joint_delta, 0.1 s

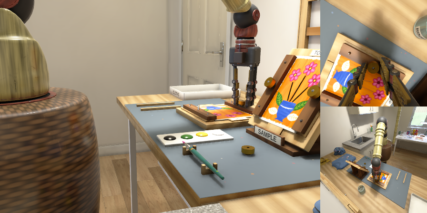R joints -3 48 11 70 0 50 168, 763 44 70, 1 0 -100, 27 -96 0, 36. Torso joints 246. Base. Camera -35 -666 270, 53 82 -21, 84 -54 -1

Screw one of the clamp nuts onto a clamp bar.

R500497502499501504265500 B500500500
